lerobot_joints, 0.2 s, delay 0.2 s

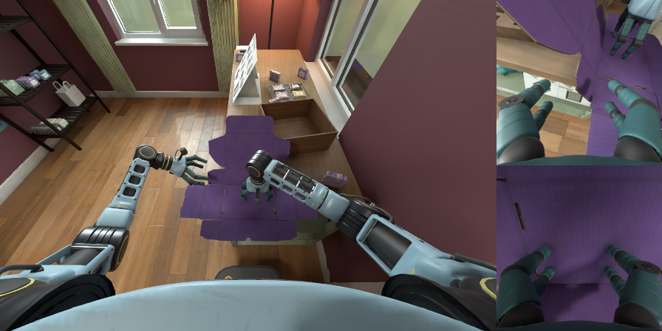R joints 37 14 -62 85 38 -92 -32, 429 -34 836, 0 0 -100, 2 100 0, 79, tips 18 -48 131, 19 47 131, -19 47 131, -19 -47 131. L joints 21 24 -7 68 77 -85 10, 515 197 879, 11 -79 -61, -97 -23 12, 81, tips 19 49 131, 19 -48 131, -19 -49 131, -19 48 131. Torso joints 787. Base. Head 0 54. Camera 124 2 1477, 58 0 -81, 0 -100 0
{"right_j1.pos": 37.0, "right_j2.pos": 14.0, "right_j3.pos": -62.0, "right_j4.pos": 84.8, "right_j5.pos": 38.4, "right_j6.pos": -92.4, "right_j7.pos": -32.5, "right_grip.pos": 71, "right_thumb_x.pos": 18.3, "right_thumb_y.pos": -47.9, "right_thumb_z.pos": 131.0, "right_index_x.pos": 18.6, "right_index_y.pos": 47.4, "right_index_z.pos": 130.6, "right_middle_x.pos": -18.6, "right_middle_y.pos": 47.2, "right_middle_z.pos": 130.6, "right_ring_x.pos": -18.6, "right_ring_y.pos": -47.2, "right_ring_z.pos": 130.9, "left_j1.pos": 21.3, "left_j2.pos": 23.6, "left_j3.pos": -7.1, "left_j4.pos": 67.5, "left_j5.pos": 76.9, "left_j6.pos": -84.6, "left_j7.pos": 10.4, "left_grip.pos": 72, "left_thumb_x.pos": 18.5, "left_thumb_y.pos": 48.6, "left_thumb_z.pos": 131.2, "left_index_x.pos": 18.6, "left_index_y.pos": -48.3, "left_index_z.pos": 131.0, "left_middle_x.pos": -18.6, "left_middle_y.pos": -49.3, "left_middle_z.pos": 130.8, "left_ring_x.pos": -18.6, "left_ring_y.pos": 48.4, "left_ring_z.pos": 131.1, "t1.pos": 787.2, "forward.pos": 0.0, "left.pos": 0.0, "turn_left.pos": 0.0, "pan.pos": 0.1, "tilt.pos": 54.5}

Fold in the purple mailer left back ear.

{"right_j1.pos": 36.7, "right_j2.pos": 13.8, "right_j3.pos": -62.3, "right_j4.pos": 83.5, "right_j5.pos": 38.2, "right_j6.pos": -91.1, "right_j7.pos": -32.9, "right_grip.pos": 70, "right_thumb_x.pos": 18.2, "right_thumb_y.pos": -47.1, "right_thumb_z.pos": 131.2, "right_index_x.pos": 18.6, "right_index_y.pos": 47.2, "right_index_z.pos": 130.8, "right_middle_x.pos": -18.6, "right_middle_y.pos": 47.8, "right_middle_z.pos": 131.2, "right_ring_x.pos": -18.6, "right_ring_y.pos": -47.0, "right_ring_z.pos": 131.0, "left_j1.pos": 11.6, "left_j2.pos": 23.5, "left_j3.pos": -7.7, "left_j4.pos": 79.9, "left_j5.pos": 74.1, "left_j6.pos": -79.3, "left_j7.pos": 8.4, "left_grip.pos": 72, "left_thumb_x.pos": 18.5, "left_thumb_y.pos": 49.1, "left_thumb_z.pos": 131.2, "left_index_x.pos": 18.6, "left_index_y.pos": -48.5, "left_index_z.pos": 131.0, "left_middle_x.pos": -18.6, "left_middle_y.pos": -49.8, "left_middle_z.pos": 130.8, "left_ring_x.pos": -18.6, "left_ring_y.pos": 49.2, "left_ring_z.pos": 131.1, "t1.pos": 786.0, "forward.pos": 0.0, "left.pos": 0.1, "turn_left.pos": 0.0, "pan.pos": 0.0, "tilt.pos": 54.5}
